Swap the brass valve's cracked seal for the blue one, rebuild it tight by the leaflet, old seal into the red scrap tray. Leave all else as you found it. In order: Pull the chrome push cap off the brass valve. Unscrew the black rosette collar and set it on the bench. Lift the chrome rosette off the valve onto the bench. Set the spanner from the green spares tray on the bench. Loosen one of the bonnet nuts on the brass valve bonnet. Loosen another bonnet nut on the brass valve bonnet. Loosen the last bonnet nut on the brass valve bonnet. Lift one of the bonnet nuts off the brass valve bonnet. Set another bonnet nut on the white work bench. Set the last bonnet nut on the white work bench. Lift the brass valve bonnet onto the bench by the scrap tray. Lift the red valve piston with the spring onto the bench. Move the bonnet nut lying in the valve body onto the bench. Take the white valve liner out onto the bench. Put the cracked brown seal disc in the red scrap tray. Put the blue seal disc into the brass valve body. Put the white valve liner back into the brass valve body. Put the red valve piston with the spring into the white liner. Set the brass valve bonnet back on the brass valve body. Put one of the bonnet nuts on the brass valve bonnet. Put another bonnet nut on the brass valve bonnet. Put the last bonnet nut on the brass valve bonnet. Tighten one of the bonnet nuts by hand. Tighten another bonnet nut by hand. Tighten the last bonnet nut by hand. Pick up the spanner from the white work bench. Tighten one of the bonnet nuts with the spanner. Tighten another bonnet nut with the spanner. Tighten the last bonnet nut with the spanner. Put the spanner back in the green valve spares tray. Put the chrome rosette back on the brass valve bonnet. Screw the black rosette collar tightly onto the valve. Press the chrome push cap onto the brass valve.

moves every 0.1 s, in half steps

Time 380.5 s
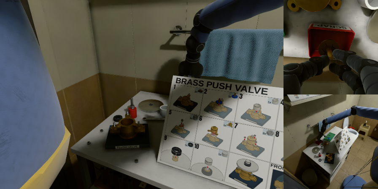C525 R552593466501592539406487532001t500487676i515513678m485508677e595476339

R496500501
R492512502
R488528503
R490536500
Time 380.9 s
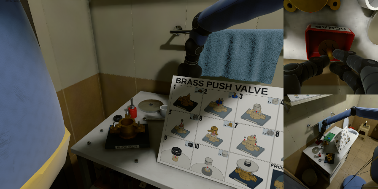C525 R550597467500592538406487532001t500487676i515513679m485508677e594478340

R498536499
R500528498
R498518499t500502499i500497499
Rt500501500i500499500
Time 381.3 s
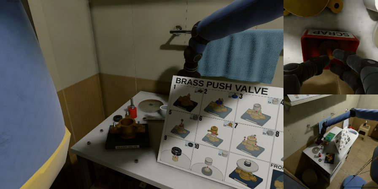C525 R550604467500592538406487532001t500487676i515513679m485508677e592482341

Rt500499500i500501500m500501500
Rt500498500i500502500m500503500
Rt500497500i500503500m500504500
Rt500496500i500504500m500505500
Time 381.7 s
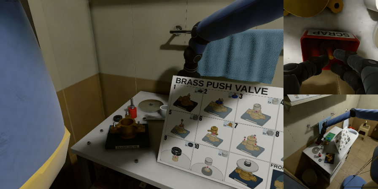C525 R550604467501592539406487532006t500485676i515515679m485510677e592482341

Rt500494500i500505500m500508501
Ri500504499m500507501
Rm500506501
hold
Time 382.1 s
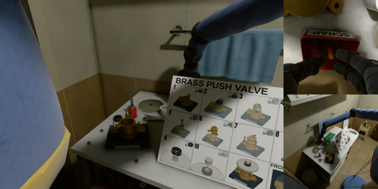C525 R550604467501592539406487532018t500479676i515520678m485518678e592482341

hold
hold
R500478498
R502460493t500501500i500499500
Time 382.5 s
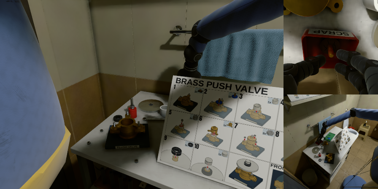C525 R551601467501592539406487532019t500479676i515520678m485520678e593482340

R518464479498500500500t500501500
R536482460495500503500t500500501e526484473
R551492446493500504500t500499500e534486461
R557494441493498506500e538492452
